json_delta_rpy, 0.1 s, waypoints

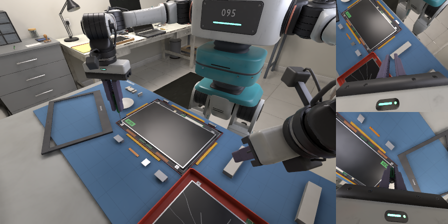R 516 -212 98, 0 0 -100, 45 -89 0, 13. L 493 212 119, -30 -40 -87, -80 60 0, 16. Base. Camera 793 226 443, -63 -48 -61, -59 80 -2

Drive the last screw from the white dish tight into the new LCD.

{"right": {"position": {"x": 0.2, "y": -0.6, "z": -1.9}, "rotation": {"roll": 0.0, "pitch": 0.0, "yaw": -37.6}, "grip": 0.00}, "left": {"position": {"x": 0.4, "y": -0.4, "z": -0.6}, "rotation": {"roll": -0.2, "pitch": 0.5, "yaw": 0.0}}, "base": {"forward": 0.0, "left": 0.1, "turn_left": 0.0}}
